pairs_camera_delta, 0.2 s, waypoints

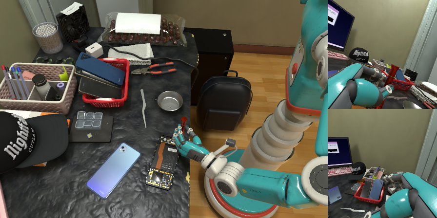R 59 -373 645, -18 98 2, -98 -18 5, 63, tips 10 -8 81, 14 69 82, 3 70 83, -8 70 80, -19 69 68. L 51 49 630, -22 -72 66, 94 3 35, 6, tips 13 -26 81, 13 -43 84, 2 -41 84, -8 -38 80, -14 -26 40. Camera 632, 2 -60 -80

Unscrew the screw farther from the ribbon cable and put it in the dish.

R: position x=+0 y=+0 z=+0 rotation rx=+0.0 ry=-0.1 rz=+0.1 | L: position x=+0 y=+2 z=+3 rotation rx=-0.1 ry=+4.0 rz=+5.1 grip=-6 thumb thumb_x=-2 thumb_y=-13 thumb_z=-6 index index_x=+0 index_y=+11 index_z=-3 middle middle_x=+0 middle_y=+6 middle_z=-2 ring ring_x=+0 ring_y=+1 ring_z=+0 little little_x=+1 little_y=+0 little_z=+0
